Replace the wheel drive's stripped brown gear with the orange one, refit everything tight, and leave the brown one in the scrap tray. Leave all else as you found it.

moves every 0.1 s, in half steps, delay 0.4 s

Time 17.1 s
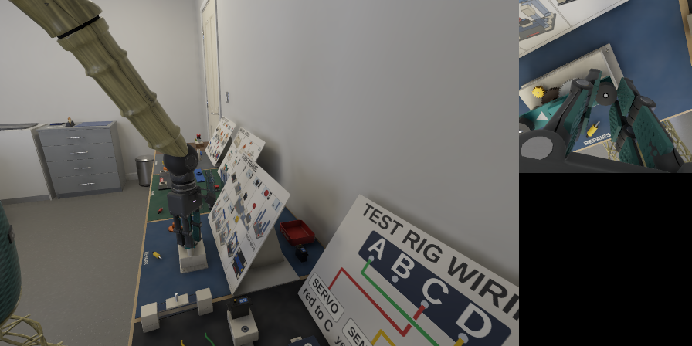C520 R453603405501600500471500404022e404449351

R499500502501392503500e570546421
R499500502501394503500
R498500504501394503500e567556428
R498500504501392503500
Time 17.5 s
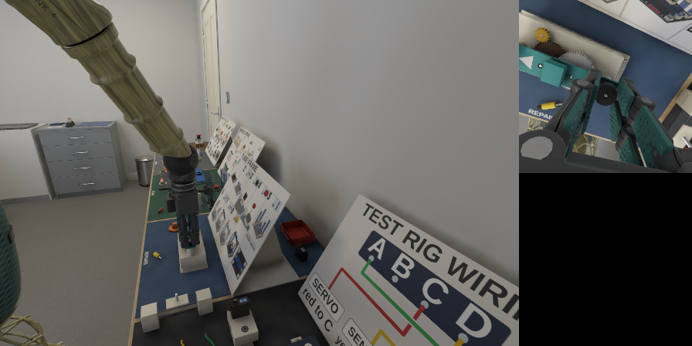C520 R453603405501600500550499414022e418454334

R498500504501390503500
R498500504500390504500e558564440
R498500504502392505500
R498500504502392505500
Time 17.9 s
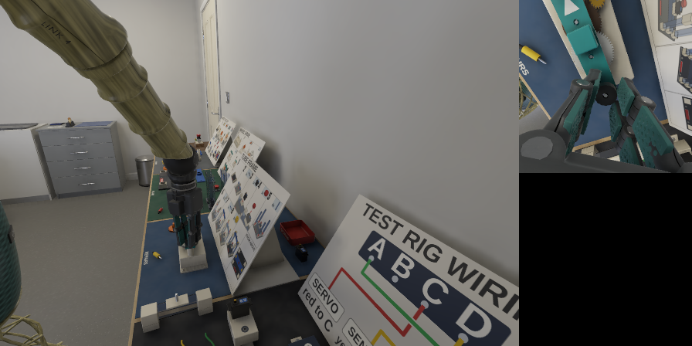C520 R453603404501600499597499476022e431464319

R498500506501392503500e543558459
R498500506501392503500
R498500506500392504500
R498500506500392504500e532552475
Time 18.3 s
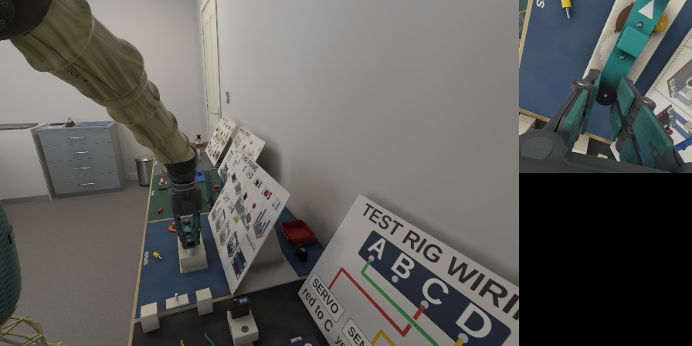C520 R454603404501600500584500554022e442476307

R498500506501392503500
R496500505501390503500
R496500505501390503500e523544481
R496500505501392503500
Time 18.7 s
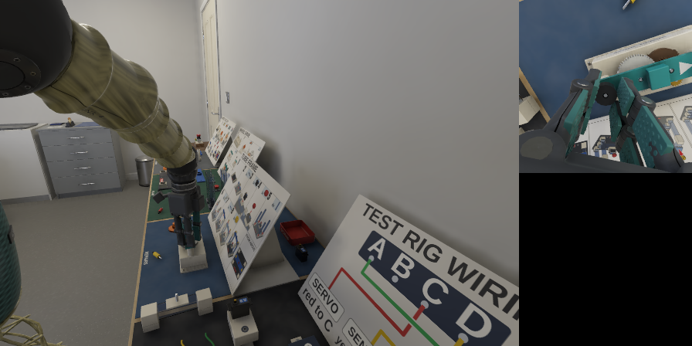C520 R454603404501600500519500598022e450487300

R496500505501394503500e519538486
R498500506499400502500
R498500506499436502500
R498500506501476503500
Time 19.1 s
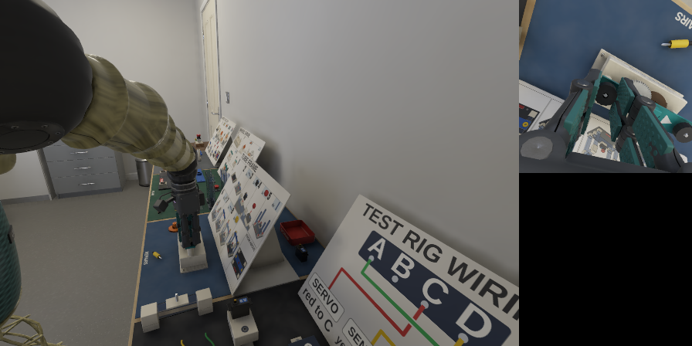C520 R454603404501600500441501581022e455496295

hold
hold
R498500506501500503512
hold
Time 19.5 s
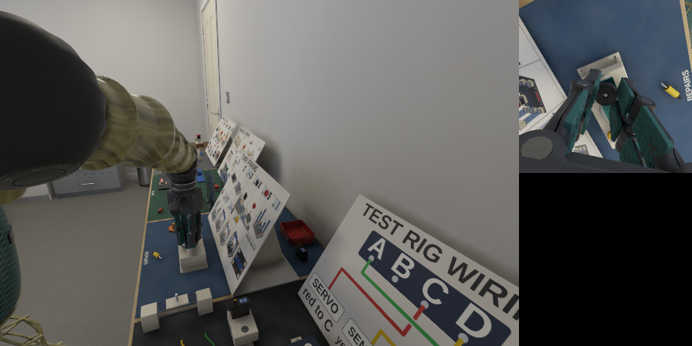C520 R454603404501600500406501535022e458502293

R497500503
R498500499500502500500
R498498499500506500500
R497500501500540500500e497494503
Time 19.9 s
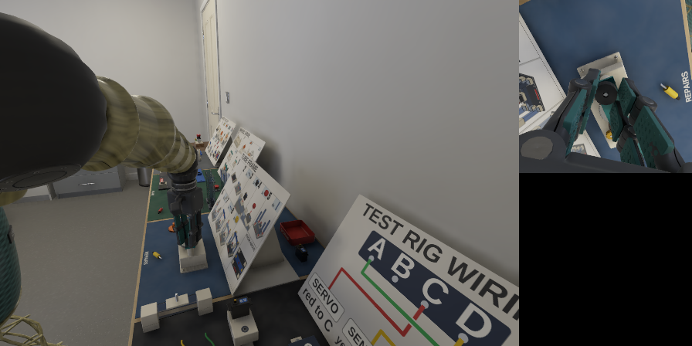C520 R454603405500600500406500534032e458503293

R497500501500578500500
R498498499501600498500e485470511
R500498500499606497500
R500500500498608499500e482464516
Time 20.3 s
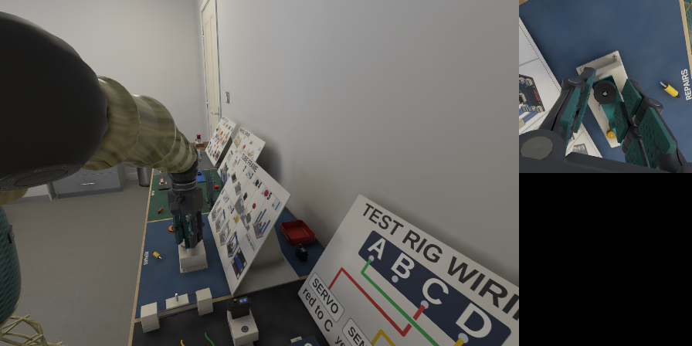C520 R454603405500600500408500539034e458502293

R499500502500610500500
R498500499501610498500e477460519
R498498499499608497500
R499498502500608500500e472454525
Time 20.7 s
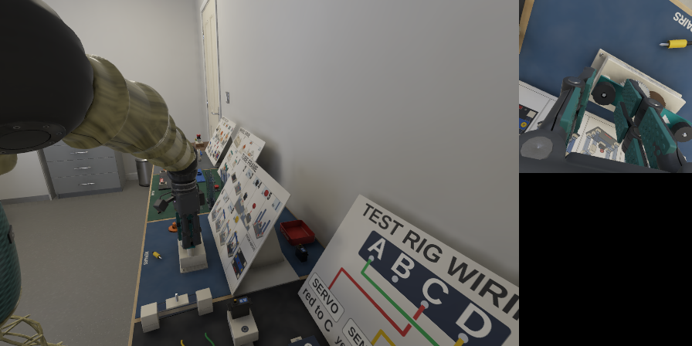C520 R454603405500600500459500591034e455497295

R499498502500608500500e471454527
R500500500498608499500
R498500499499608497500e463448537
R498498499499608497500
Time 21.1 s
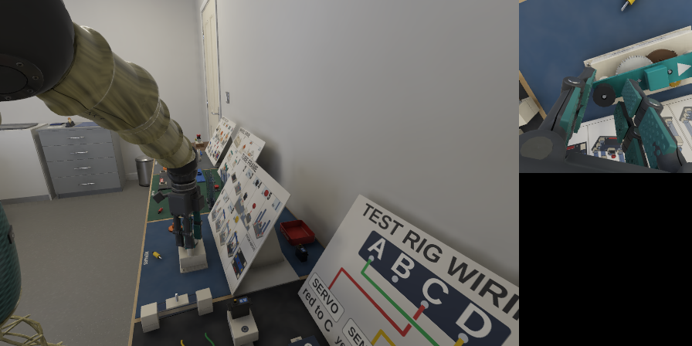C520 R453603405500600500538500593034e450488300

R500498500501608498500
R500500500500608500500e453446550
R500500500498608499500
R500500500498610499500e445448559
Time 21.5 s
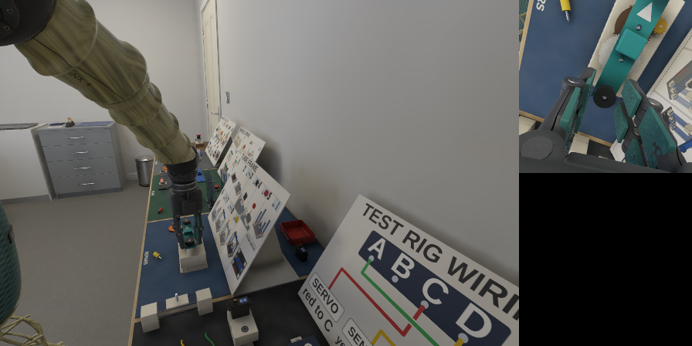C520 R453604405500600500593500536034e443477307

R499498502499608497500
R498498499501608498500e440454566
R500498500501608498500
R500500500498608499500
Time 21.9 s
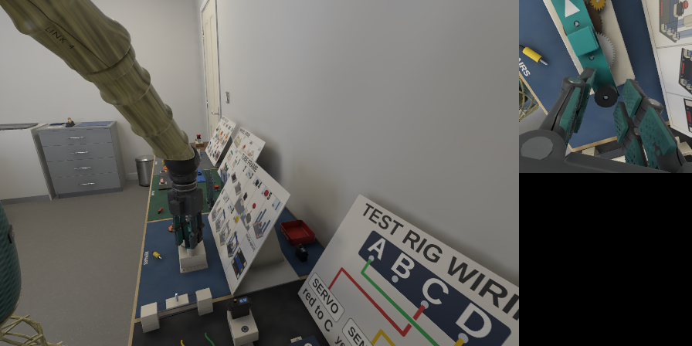C520 R454604405500600500590500457034e433465318

R500500500498608499500e439472572
R500498500501608498500
R498498499501608498500
R498500499498608499500e442484576
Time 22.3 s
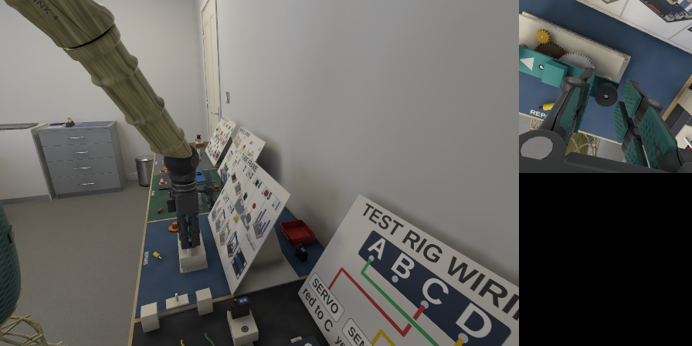C520 R453603405500600500531500405034e420455332

R499500502498608499500
R502500501500608500500
R500500500501606498500e446498571
R498500499499606497500
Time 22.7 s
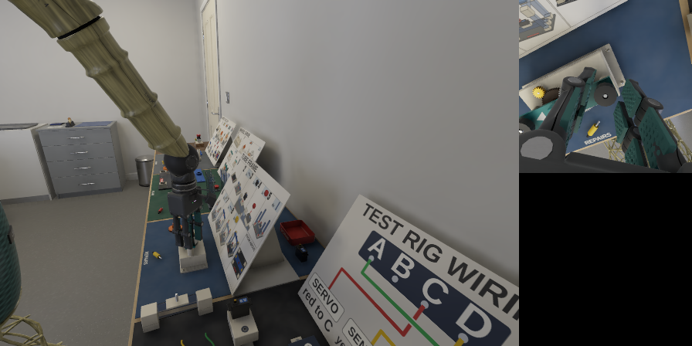C520 R453603405500600500452500412034e406450348

R498500499498608499500
R500500500500608500500e448512572
R502500501500604500500
R500500500500572500500
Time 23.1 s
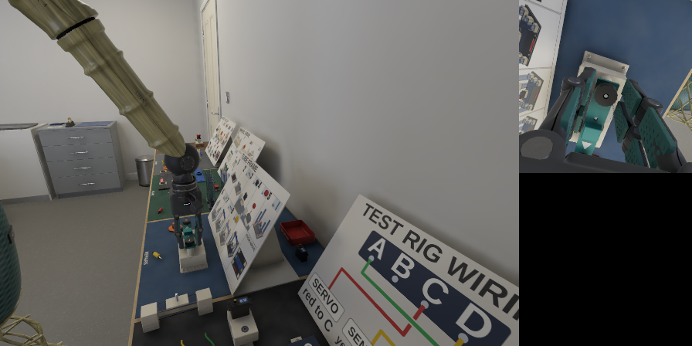C520 R453603405500600500403500475034e394448364

hold
hold
R501500498500500500479
hold
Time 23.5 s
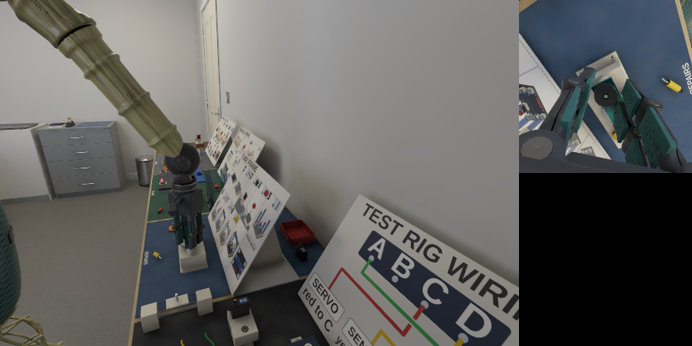C520 R454603405500600500410499543034e383451381

hold
hold
R499498502500496500500
R499498502500462500500e519490469
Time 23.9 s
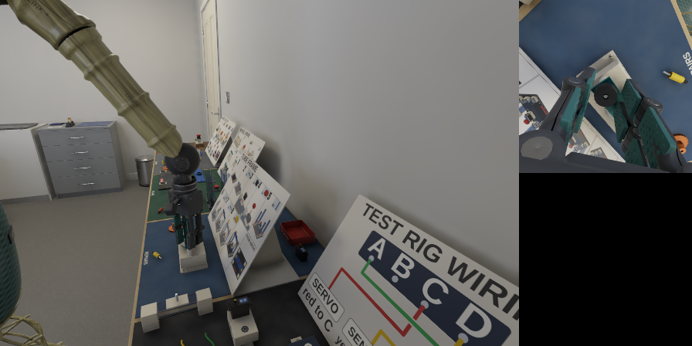C520 R453604405500600500416500555028e381452383

R499498502500420500500
R500498500502396501500
R500498500502390501500e560486414
R499498502501390503500
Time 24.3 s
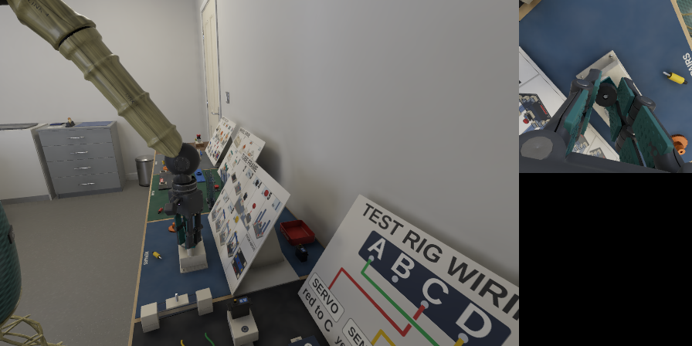C520 R453604405500600500414500551022e381452384

R499498502501390503500
R499498502503390503500
R499498502502392505500e569508412
R499498502500392504500
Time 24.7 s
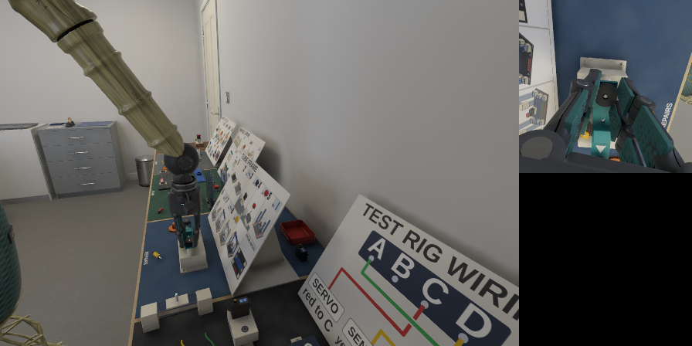C520 R453603405501600499401501489022e390449370

R499498502501392503500e569518414
R499498502501390503500
R499498502500390504500
R499498502500392504500e570536416
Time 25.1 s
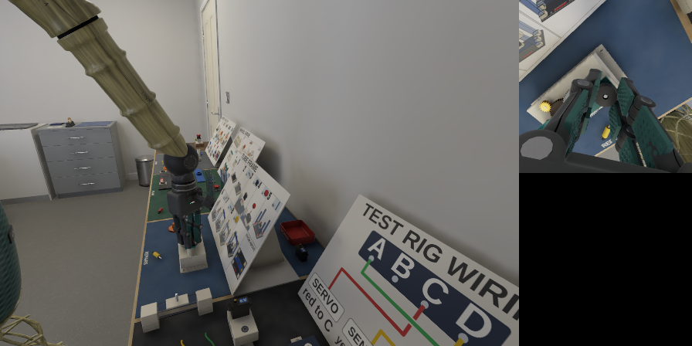C520 R453603405501600500449500414022e402449354

R499498502501392503500
R497498501501390503500e569546418
R499498502501390503500
R498498504501392503500e568558425
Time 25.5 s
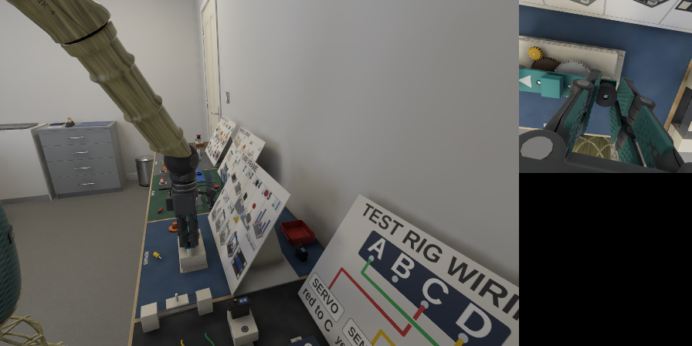C520 R454603405500600499527499404022e415453338

R498498504501390503500
R498498504502392505500
R498498504500392504500
R498498504501390503500e551564445
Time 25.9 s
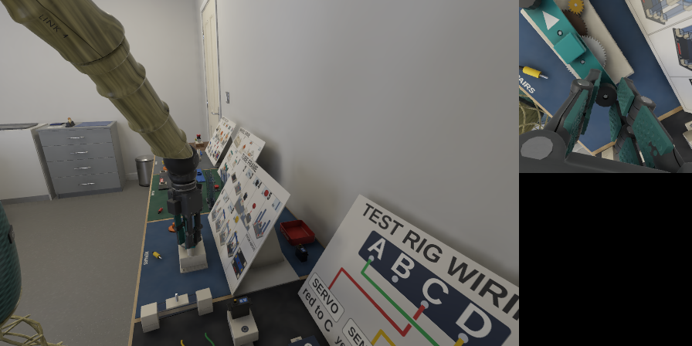C520 R454603405501600499589499454022e428462322

R498498504501392503500
R498498504500392504500
R498498504500392504500e540556462
R498498504501390503500
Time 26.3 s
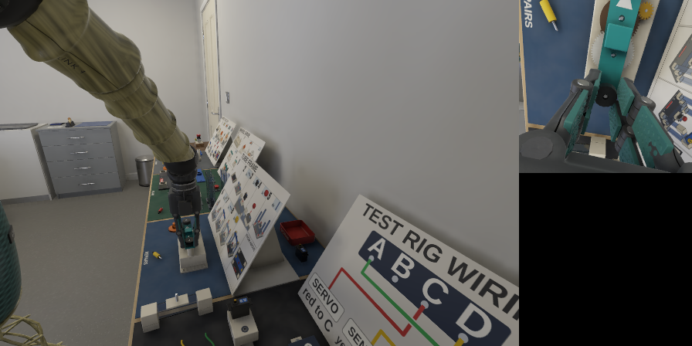C520 R454603404501600499595499533022e440473310

R498498504501392503500e531552472
R498498506501392503500
R498498506501390503500
R498498506501392503500e523544481
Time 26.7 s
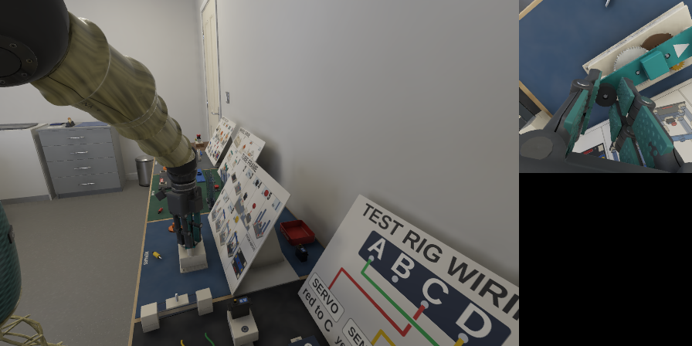C520 R454604404501600499542500591022e449485301

R498498506501392503500
R498498506501392503500
R498498506501396503500e515536489
R498498506501426503500
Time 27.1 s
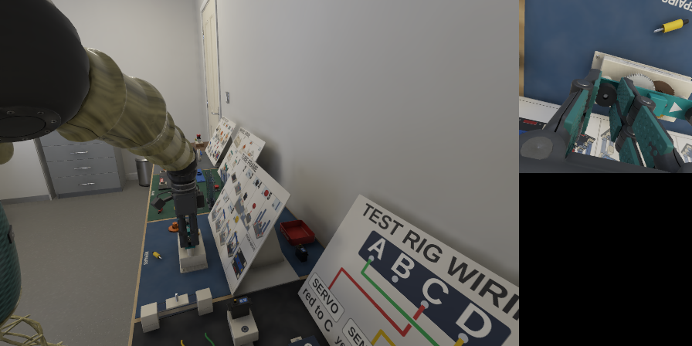C520 R454604404501600500462501593022e454494296

hold
hold
R498498506502500501500
hold
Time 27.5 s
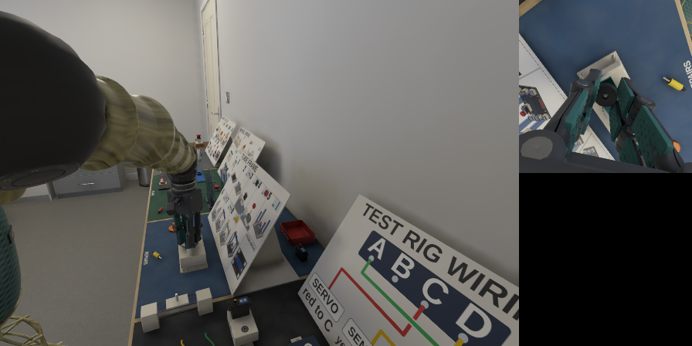C520 R454604404501600500409501541022e458502293

R498498506501500503512
hold
hold
hold
R498500499500502500500
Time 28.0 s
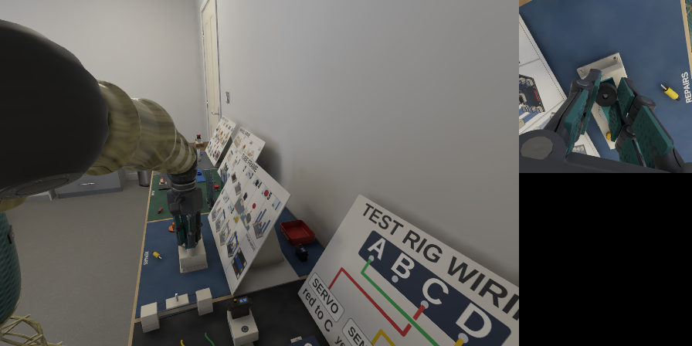C520 R454604404500600500406501534022e459504292

R500500500500532500500
R499500502501572498500e491480507
R498500499499598497500
R498498499498606499500e485466511
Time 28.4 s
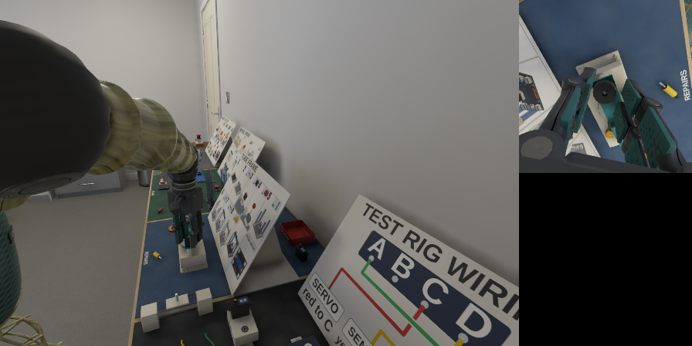C520 R453603405500600500406500534034e459504293

R500498500500608500500
R500500500501608498500e480464516
R497500501499610497500
R497498501500610500500e476458520
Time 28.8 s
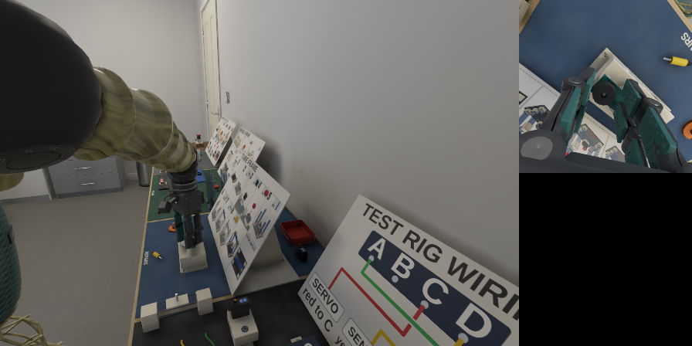C520 R453604405500600500438500579034e457500294

R500498500500608500500
R501500498498608499500e474456526
R500500500499608497500
R499500502499608497500e465450533
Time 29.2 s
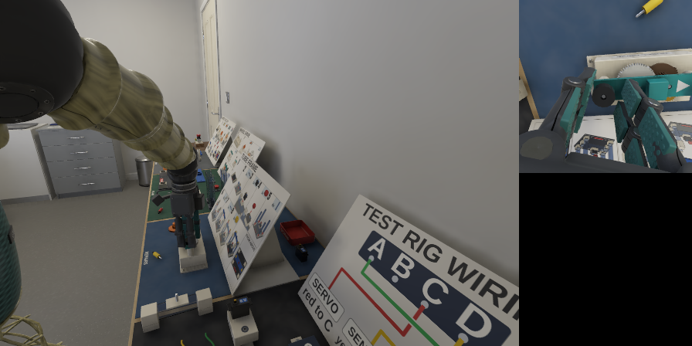C520 R453604405500600500515500599034e453491298

R498498499500610500500
R498498499500608500500
R500498500499608497500e453442550
R499498502499608497500
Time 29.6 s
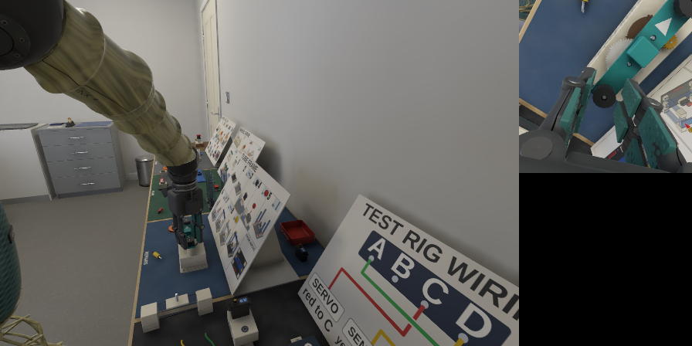C520 R454604405500600500582500558034e447482303

R500500500500610500500
R501500498500610500500e444450561
R498500499498608499500
R498498499498608499500e440456570
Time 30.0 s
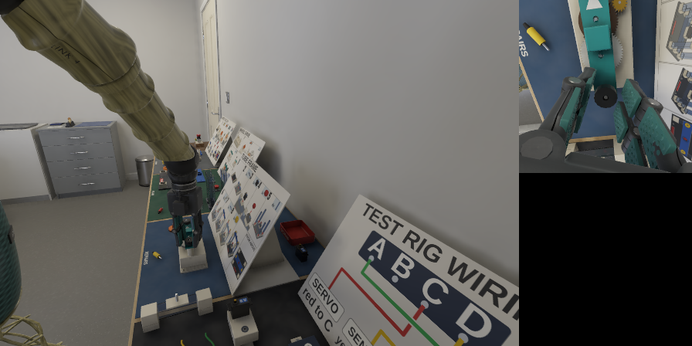C520 R453603405500600500598500480034e437470312

R499498502499608497500
R500500500499608497500e439468572
R500500500500608500500
R500498500500608500500
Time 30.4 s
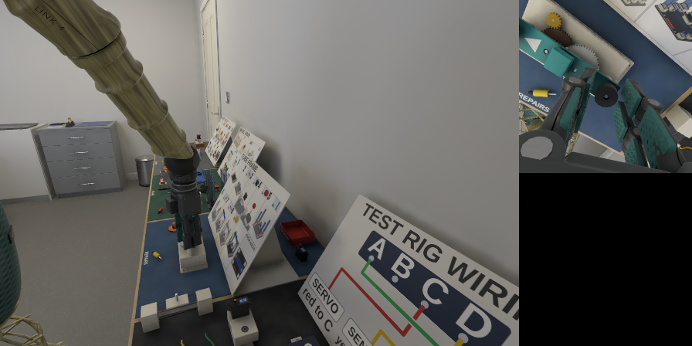C520 R453604405500600500553500415034e425459326

R500498500499606497500
R499500502499606497500e442486576
R500500500500608500500
R501500498500608500500
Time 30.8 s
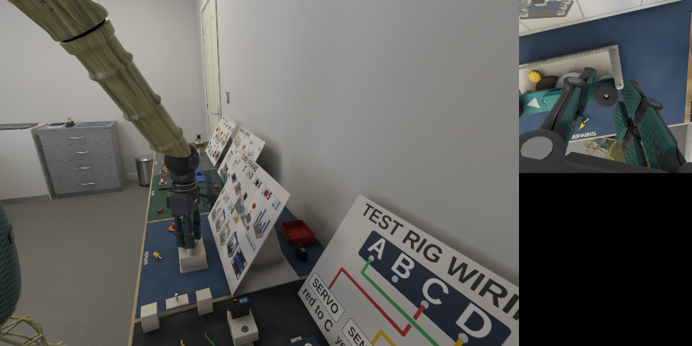C520 R453603405499600500474500403034e412452341

R500500500498608499500e443500574
R497500501499608497500
R500500500499608497500
R501500498500606500500e447512575
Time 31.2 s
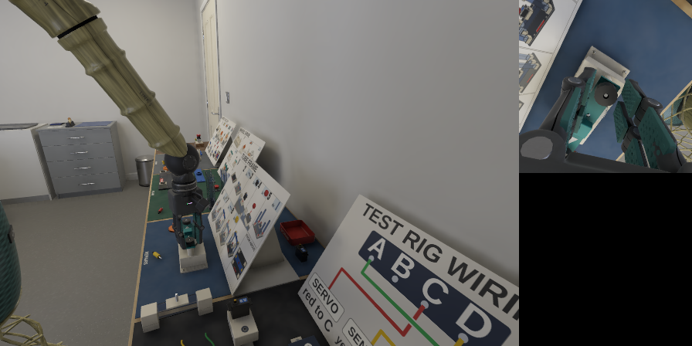C520 R454603405500600500412500452034e400448358

R499500502500580500500
R500500500500536500500
hold
R501498498500500500479
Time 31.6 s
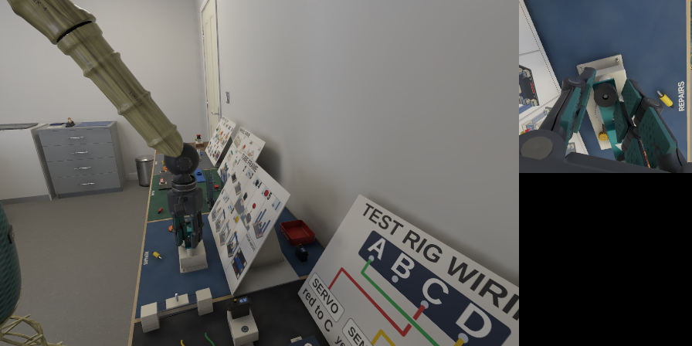C520 R453603405500600500405500531034e387449374

hold
hold
hold
hold
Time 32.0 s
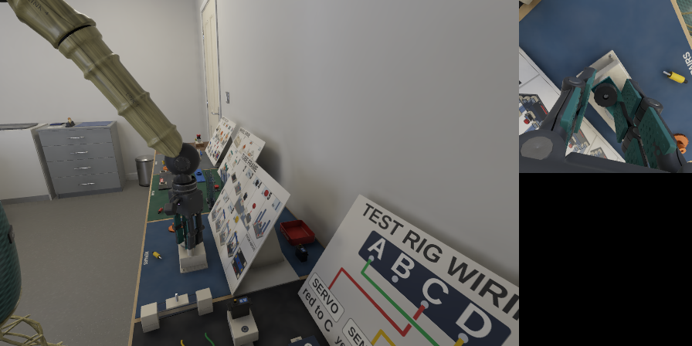C520 R454603405500600500416500554034e382451382

R499500502500470500500e517494475
R499500502500428500500
R500500500502400501500
R500500500501392503500e560488419
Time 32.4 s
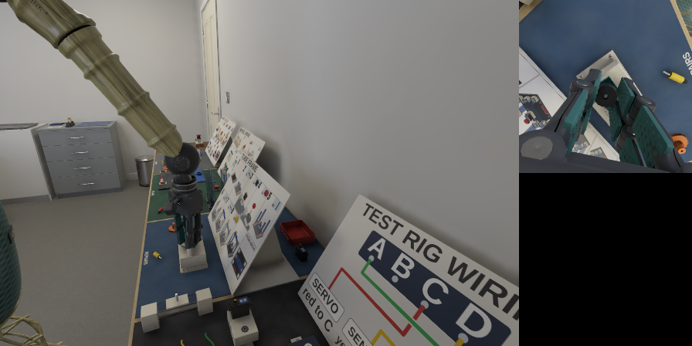C520 R453603405500600500416500554022e382451382

R499500502501390503500
R499500502501390503500
R499500502501390503500e565504417
R499500502500390504500
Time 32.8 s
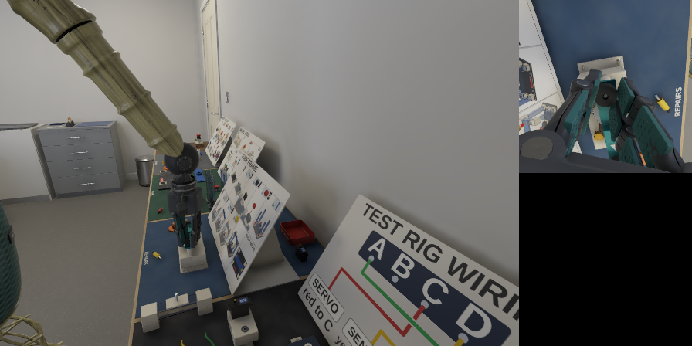C520 R453603405500600500400501503022e388449373

R499500502500390504500
R499500502500390504500
R499500502500392504500e573526414
R499500502500392504500
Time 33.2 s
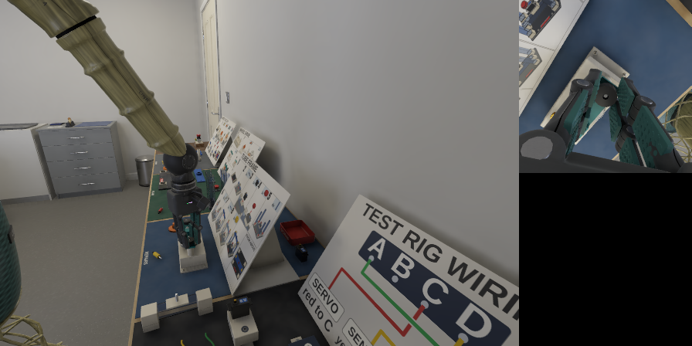C520 R453603405501600499423501437022e399448357

R499500502500390504500
R499500502501390503500e572544417
R499500502501392503500
R499500502500392504500
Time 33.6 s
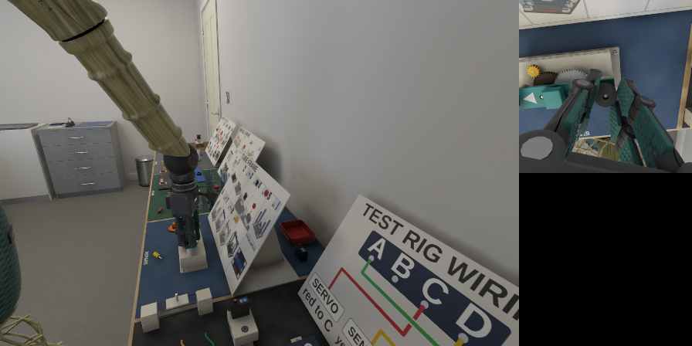C520 R453603405501600499503499400022e412452341

R498500504500392504500e568558426
R498500504501392503500
R498500504503392503500
R498500504502392505500e555564441
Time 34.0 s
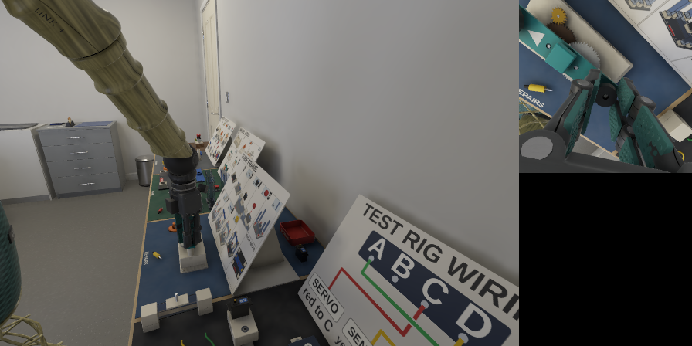C520 R454603405501600499575499434022e426460325

R498500504500392504500
R498500504501390503500e549564451
R498500504501390503500
R498500504500392504500
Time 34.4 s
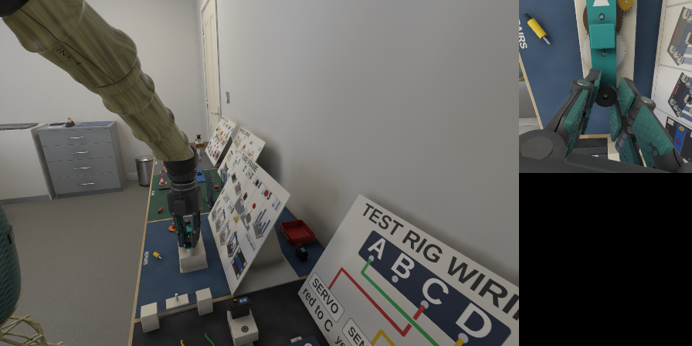C520 R454603405501600499600499508022e438471312

R498500504500392504500e535554469
R498500504500392504500
R498500506501390503500e527550477
R498500506501390503500
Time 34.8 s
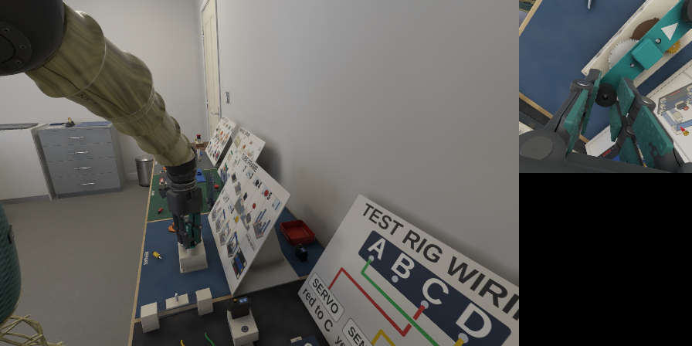C520 R454603404501600500562500578022e447483302

R498500506501392503500
R498500506501392503500e521540485
R498500504501392503500
R498500504501394503500e516536487
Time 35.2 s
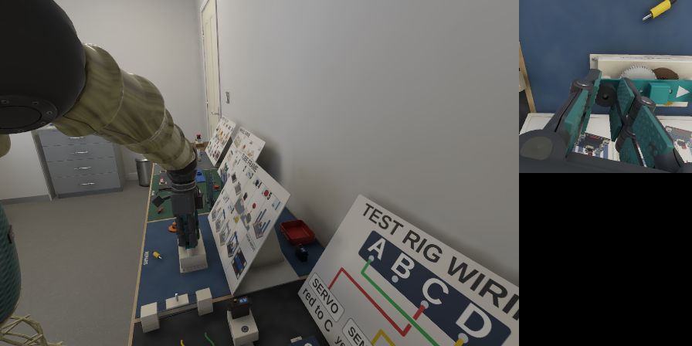C520 R454603404501600500486500599022e453493297

R498496506500418500500
R498488506500460500500
R498486506
hold
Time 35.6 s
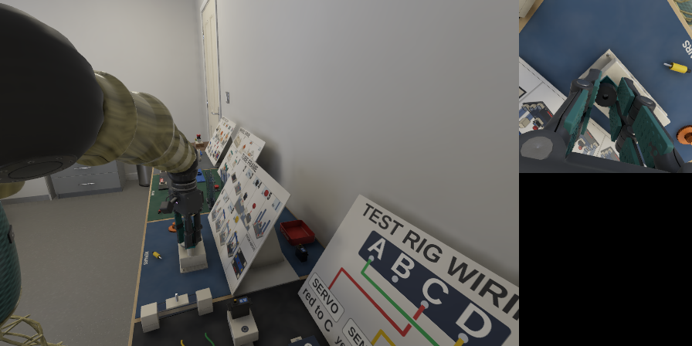C520 R454603404500600500419500559022e457501293

hold
hold
R498484504
R497474503502508501500
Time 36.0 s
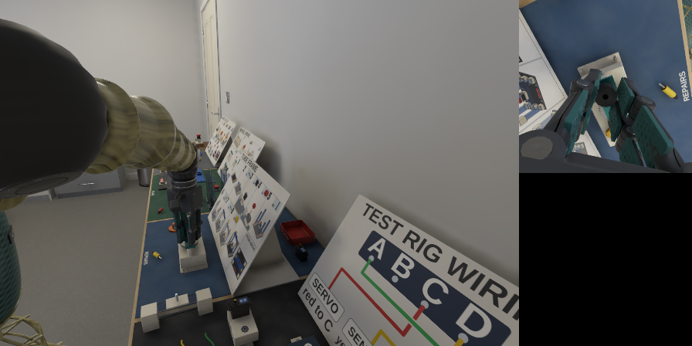C520 R454602404500600499406501534022e458504292

R493474495502542501500e488488486
R489484485500578500500e485480485
R486494477500594500500e480478485
R482502471498596499500e477474482
R481506468498596499500e477476482
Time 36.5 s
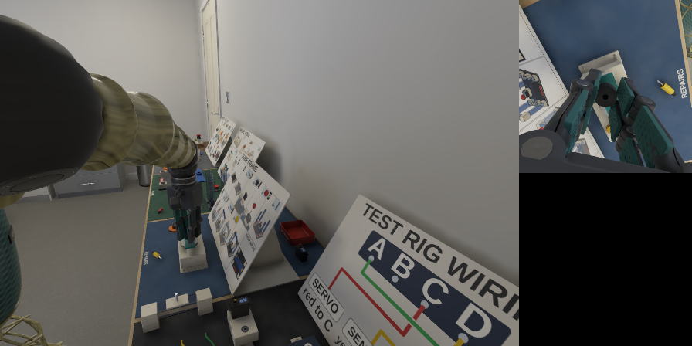C520 R454599405500600500407500536022e458503291

R481508468498596499500e477476482
R480512465498596499500e477476482
R480514465499596497500e477476484
R481516468499596497500
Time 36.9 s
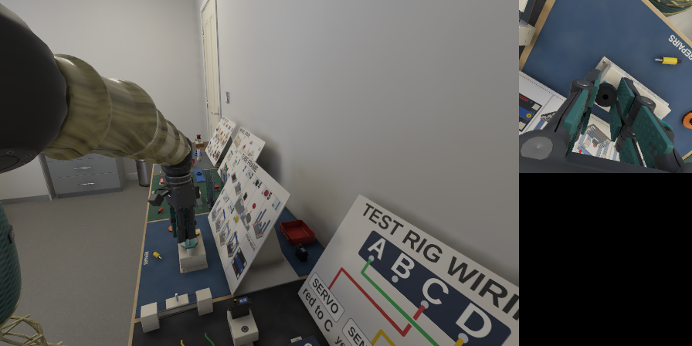C520 R451597400500600500446500584022e454498287

R482520471500596500500
R485522474500596500500e477472497
R486524477498596499500e482472506
R489526480498596499500e480468516
